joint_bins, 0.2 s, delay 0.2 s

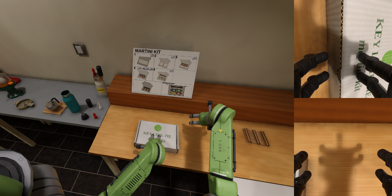R joints 5 -31 82 62 149 99 -127, 568 -240 1014, 50 -4 -87, 1 -100 6, 112, tips 18 -64 147, 18 63 147, -18 64 147, -18 -64 147. L joints -39 -32 46 93 131 99 8, 430 16 906, 50 0 -87, 87 0 50, 46, tips 18 31 146, 18 -31 147, -18 -31 147, -18 32 147. Torso joints 784. Base. Camera 112 12 1632, 69 11 -72, 15 -99 0

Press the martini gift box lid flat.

128 128 128 128 128 128 128 226 128 128 128 128 128 128 128 128 128 128 128 128 131 120 142 137 121 147 111 141 128 134 128 128 122 128 128 122 128 128 131 128 128 128 128 128
